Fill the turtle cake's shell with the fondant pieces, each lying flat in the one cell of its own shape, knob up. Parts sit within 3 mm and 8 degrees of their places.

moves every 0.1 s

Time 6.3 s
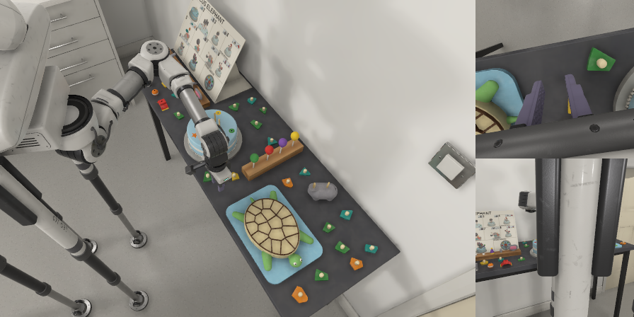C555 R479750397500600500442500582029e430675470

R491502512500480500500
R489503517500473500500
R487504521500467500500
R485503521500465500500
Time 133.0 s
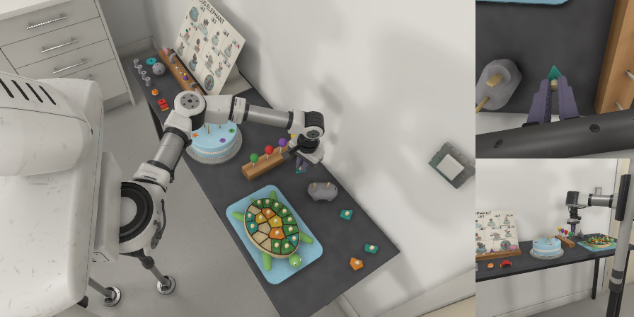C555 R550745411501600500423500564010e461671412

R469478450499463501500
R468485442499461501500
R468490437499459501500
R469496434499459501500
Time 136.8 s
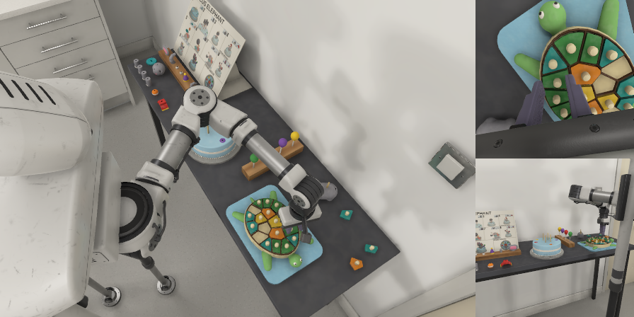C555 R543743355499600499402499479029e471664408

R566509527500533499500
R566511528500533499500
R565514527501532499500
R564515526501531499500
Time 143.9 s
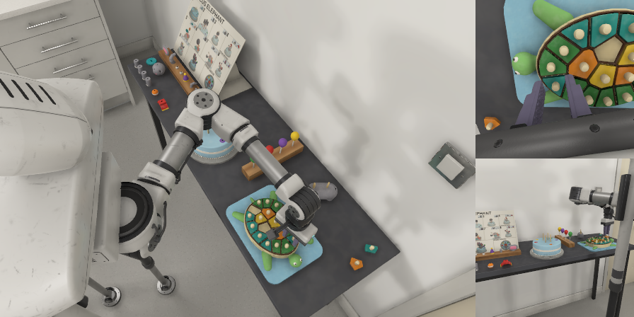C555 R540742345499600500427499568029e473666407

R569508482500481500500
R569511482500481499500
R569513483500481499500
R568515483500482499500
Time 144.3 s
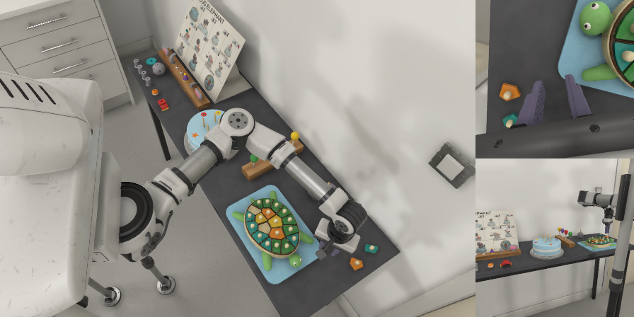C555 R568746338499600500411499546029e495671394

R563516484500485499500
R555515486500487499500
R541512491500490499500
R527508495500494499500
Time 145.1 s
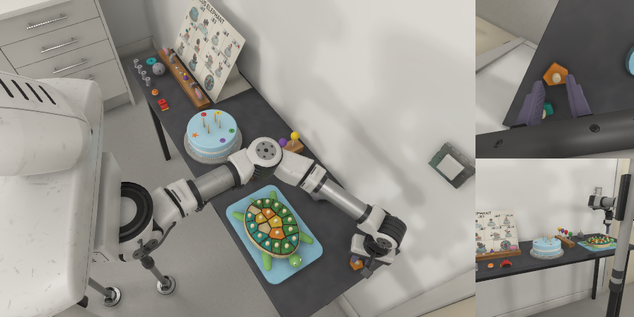C555 R590752333500600500405500530029e513678375

hold
hold
hold
R500500501
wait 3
R499509500
R498517501500500500492
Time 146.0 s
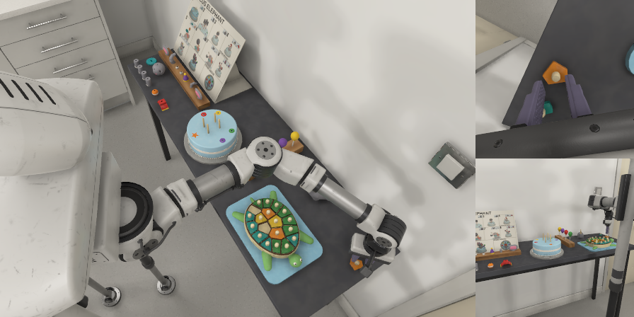C555 R590753333500600500405500530029e512678376

R498519501
R500512501
R500505500
hold
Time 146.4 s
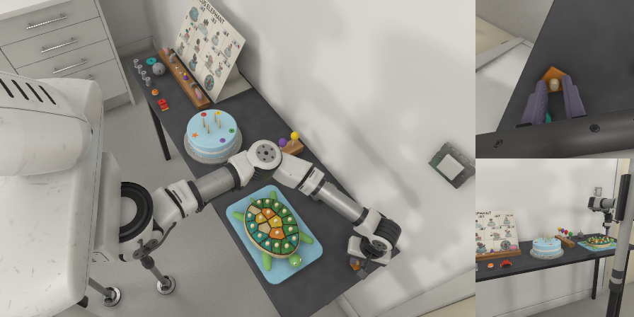C555 R589759333500600500405500530021e512681375

hold
R500500500500500500479
hold
hold
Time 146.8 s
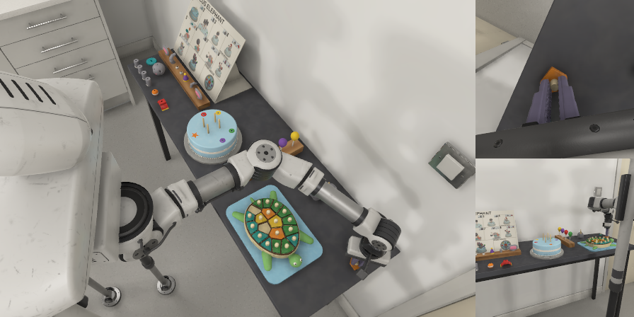C555 R589759333500600500405500530011e512681376

hold
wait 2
R500495500
R499489500500498500500
R495485502500490500500
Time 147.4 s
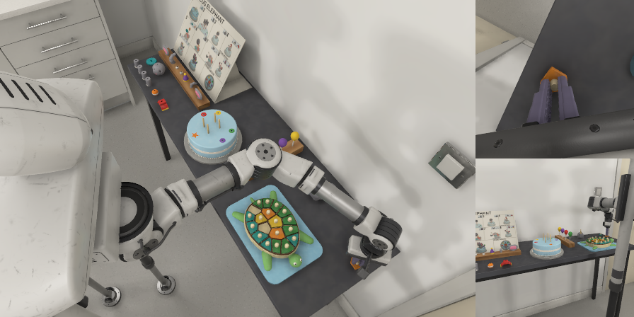C555 R589756333500600500404500528011e512680376

R489484505500479500500
R482483507499469500500
R476483509499462501500
R470484511500457501500
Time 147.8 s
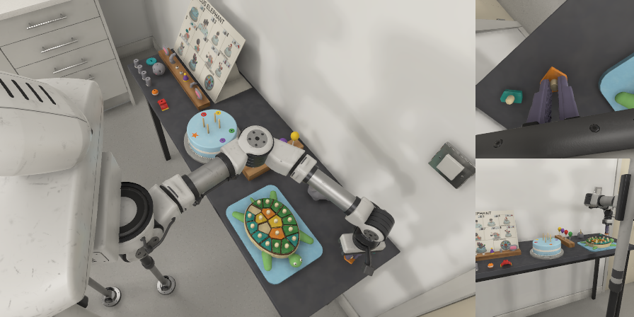C555 R581749336500600500401500483011e507675383

R466485512500455501500e477488525
R463486514500454501500e472487527
R461487515500454501500e469487527
R458488516500454501500e467487526
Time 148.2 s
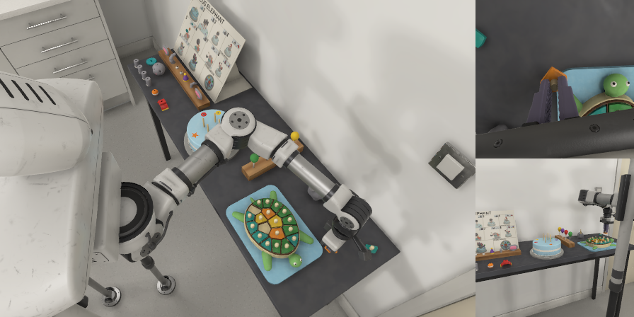C555 R566744342500600500431500428011e496669393

R456488516500453501500
R455491516500453501500
R455493516500453501500
R455495516500454501500
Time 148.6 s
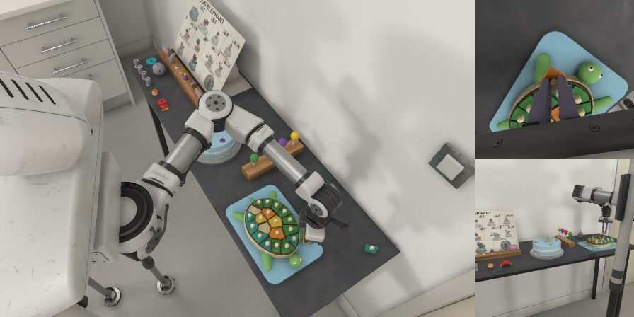C555 R548740348500600500489500401011e481663403

R456497517500454501500
R458499516500454501500
R460501515499453501500
R463504513500454501500e464496511
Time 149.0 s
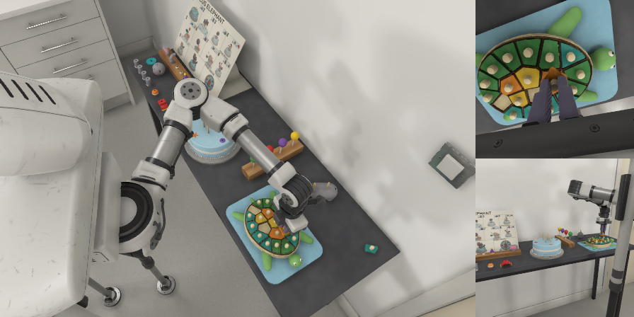C555 R531740355500600500552500414011e465659409

R467507512500455501500
R472511510500458501500
R477513509500463500500
R484513506500473500500
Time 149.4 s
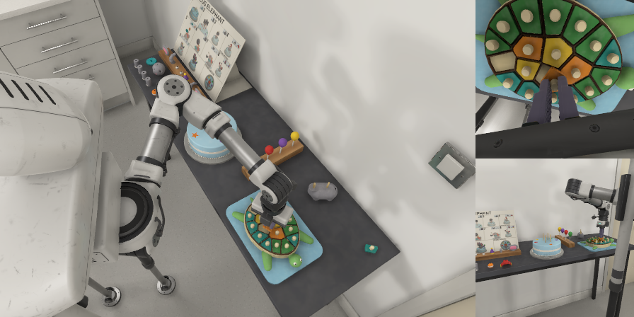C555 R520745359500600500589500454011e454658412

R490510504500482500500
R495505501500491501500
hold
R500500500
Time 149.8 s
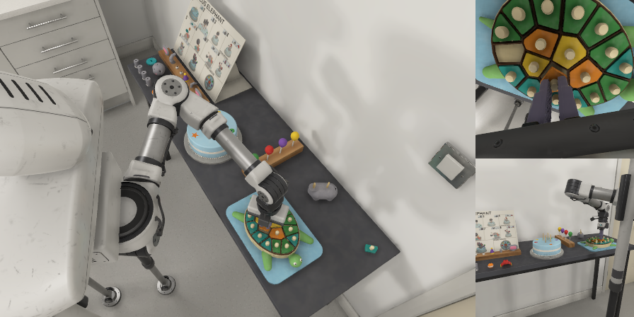C555 R518747359500600500594500465011e452659412

hold
hold
R501505501
R501509501
R500511501
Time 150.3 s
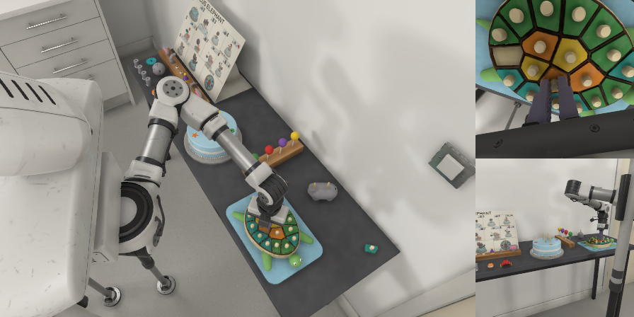C555 R518749359500600500594500465011e452660412

R500508500500500499510
R500504500500500499509
hold
hold
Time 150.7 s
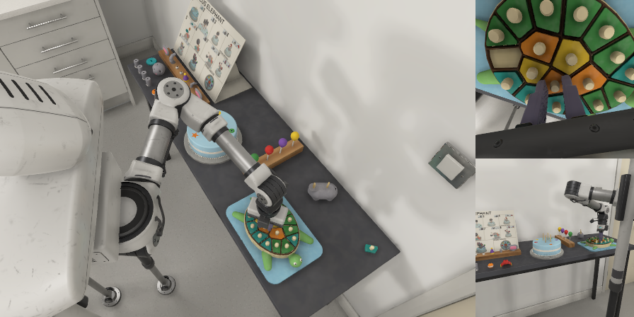C555 R518751359500600500594500465020e452661413

hold
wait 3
R500493500
R502485500
R512480498500497500500
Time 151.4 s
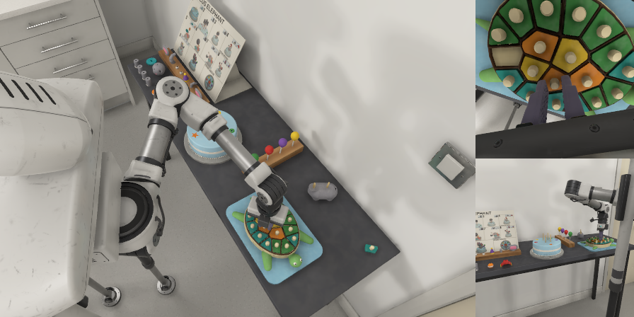C555 R519748359500600500594500465020e452660412

R524482496500493501509
R539487493500490501500
R550493492500487500500
R560498489500485500500
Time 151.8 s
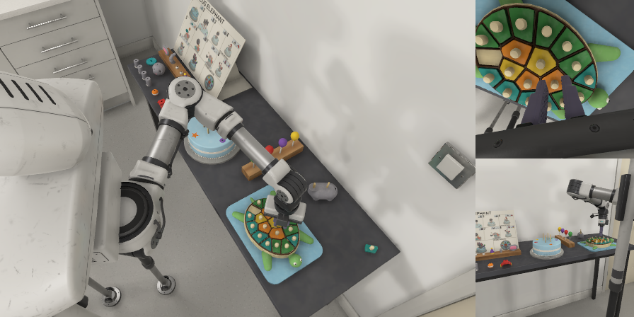C555 R533742357500600500597500477020e464658409

R566502488500483500500
R569506488500482500500
R570509488500481499500e556518471
R571511488500482499500e554520467
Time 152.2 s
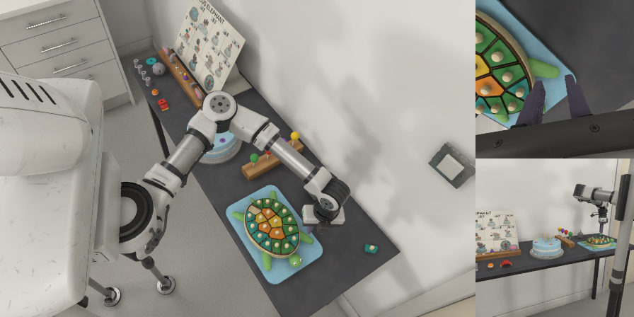C555 R560744352499600499600501502029e487663400

R570512488501482499500e552519462
R568513489501483499500
R565513489501484499500
R558512491500486499500
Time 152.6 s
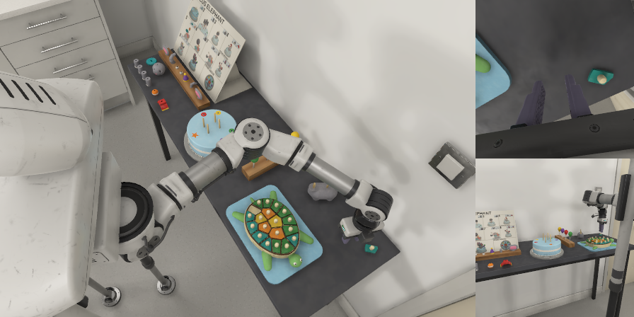C555 R587749348499600500597501525029e507671383

R549511492500488499500
R536509495501491499500
R524506497501494499500
R512503499
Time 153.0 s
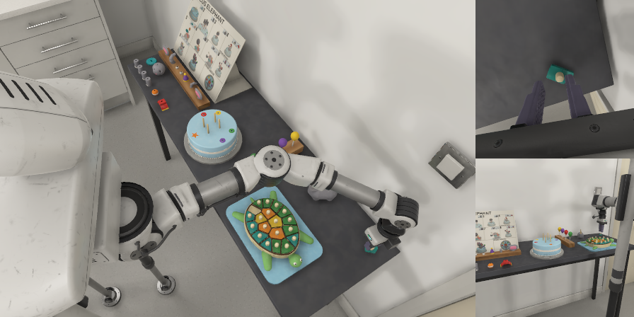C555 R603752345499600500593501538029e517677368

hold
hold
hold
R500509501
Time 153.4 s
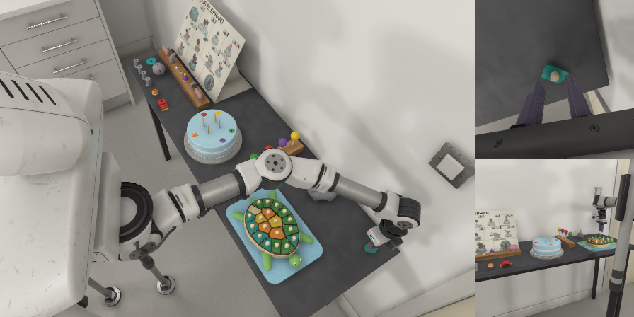C555 R604752345500600500592500539029e518677367

R500516501500500500492
R500518501
R500512501
R500505501
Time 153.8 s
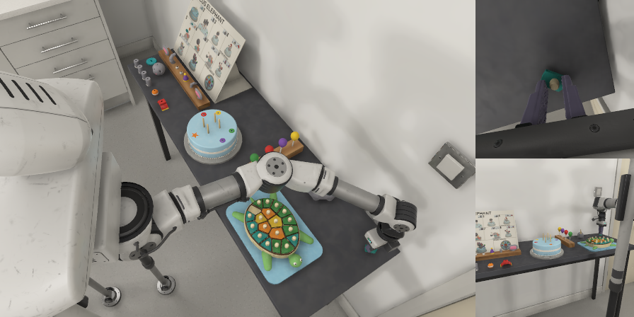C555 R604758345500600500592500539021e518681366

hold
hold
R500500500500500500479
hold
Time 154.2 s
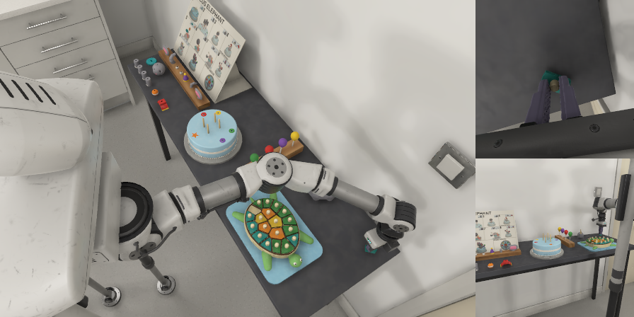C555 R604759345500600500592500539012e518681366

hold
hold
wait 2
R500495500
R499489500
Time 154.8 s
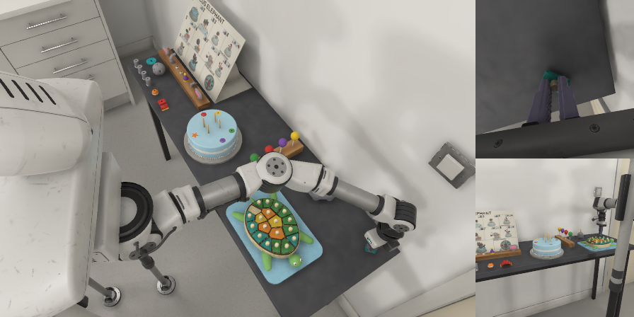C555 R604757345500600500592500539011e518681366

R490482503500501500500
R478479507500502500500
R464478512500504500500
R454479515500505500500
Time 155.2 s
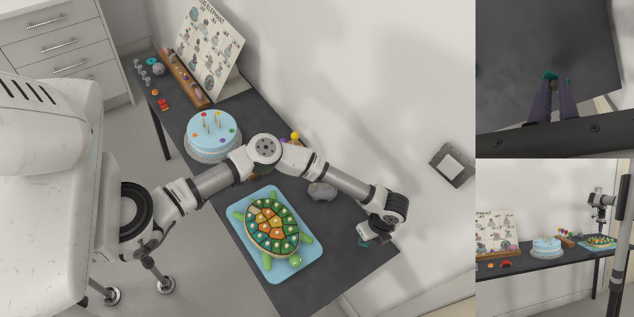C555 R594749349501600501594499535011e512674376

R445481518499505501500
R439482520499506501500
R435484521499506501500
R433486522500507501500
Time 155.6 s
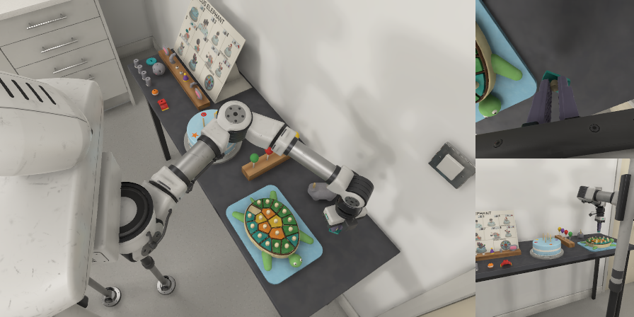C555 R569742357501600500596499528011e494665395

R431488522500507501500e442485535
R431491522500507501500
R431494522499507501500
R431497523500507501500
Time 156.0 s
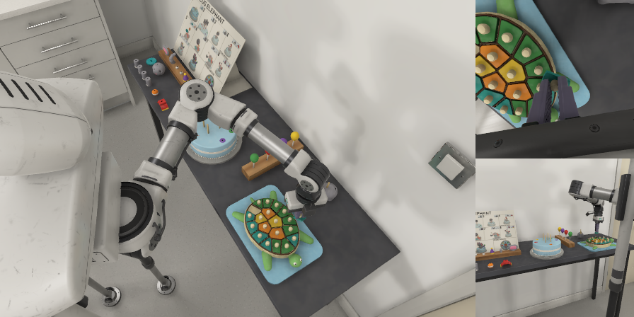C555 R542739365501600500598499518011e469658408

R434500522500506501500
R438504520500506501500
R446510517499505501500
R454514514500504500500
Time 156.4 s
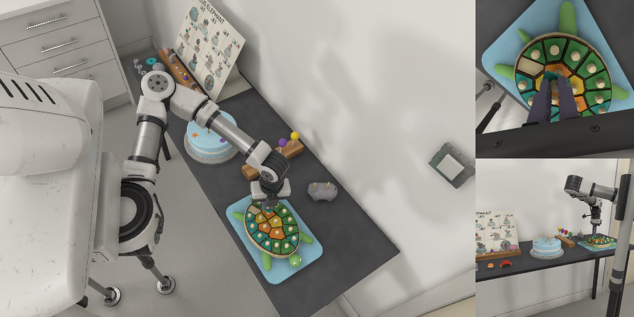C555 R518742373500600500599500510011e444655412

R467516511500503500500
R479514507
R490510503
hold
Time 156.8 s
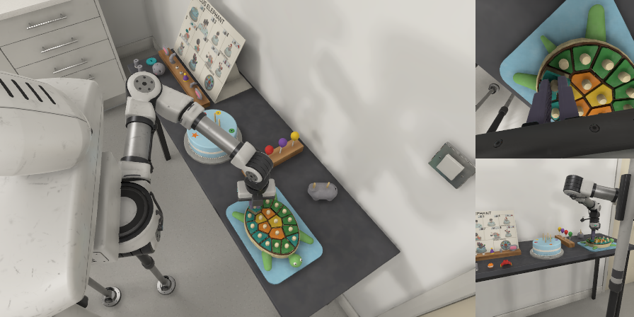C555 R510746375500600500600500508011e434657413

hold
hold
R500505501
R499510501
R499511501
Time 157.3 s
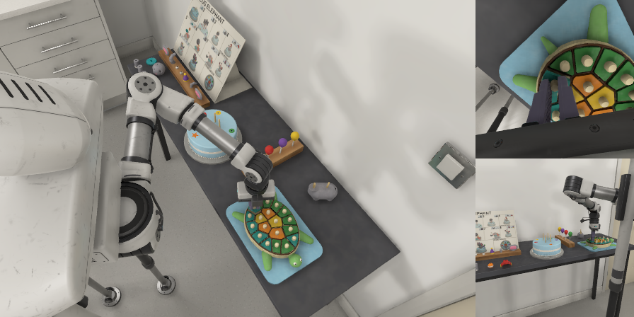C555 R510748376500600500600500508011e434658413

R500508500500501500510
R501504500500500500509
R501503501500500500500
hold
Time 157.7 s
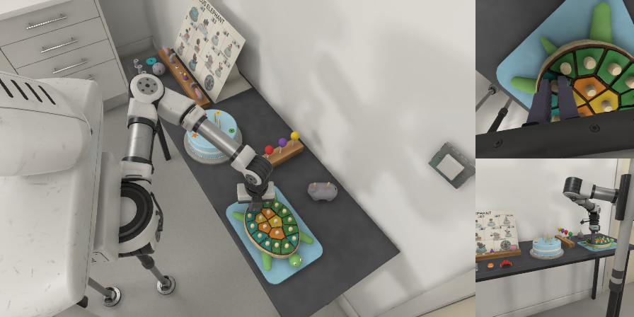C555 R510750375500600500600500508011e435659413

hold
hold
hold
hold
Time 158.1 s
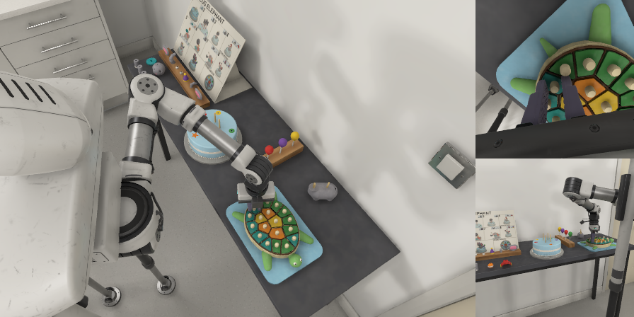C555 R510751376500600500600500508020e435659413

hold
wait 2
R499492500
R500484500
R505475500e498491498
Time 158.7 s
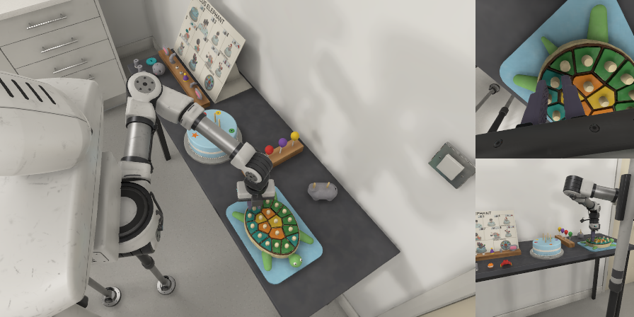C555 R510746376500600500600500508020e434657413

R512471500500500500540
R517467500500500500540
R520465499500500500540
R522465500500500500540
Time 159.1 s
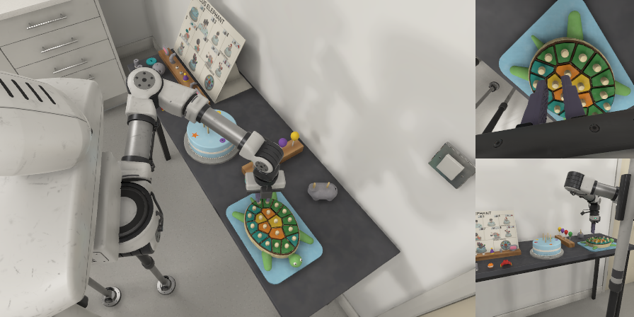C555 R517733375500600500600500508025e437652412

R522466499500500500540
R521469499500500500540
R519473499500500500540
R514481500500500500540
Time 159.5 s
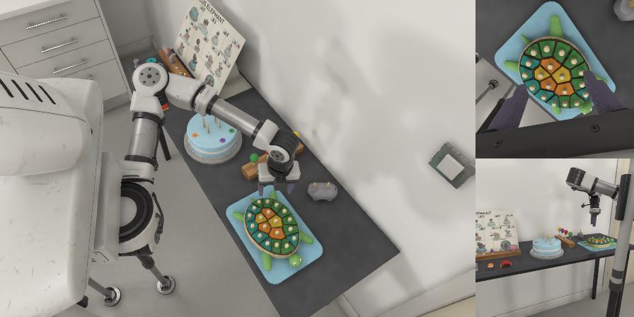C555 R525721375500600500600500508083e443647410

R509488500500500500534
R504494500
hold
R500500500
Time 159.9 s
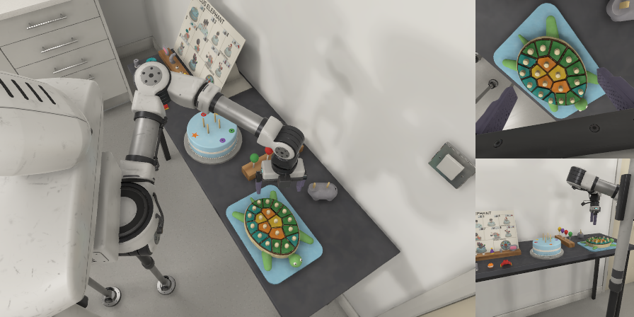C555 R527718375500600500600500508110e444645409

hold
hold
hold
hold
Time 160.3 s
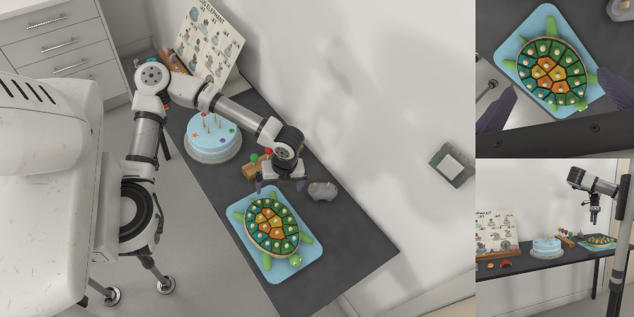C555 R527719375500600500600500508110e445645409

hold
hold
